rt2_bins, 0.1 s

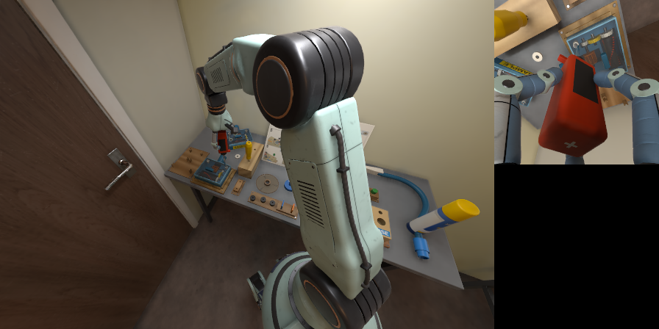R 527 46 221, 0 0 -100, 24 97 0, 42, tips 0 -26 146, 20 19 145, -31 12 146. Base. Camera 40 176 690, 56 -28 -78, -45 -89 0

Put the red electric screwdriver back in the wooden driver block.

0 128 128 128 128 128 139 207 128 128 128 128 128 128 129 129 128 128 128 128
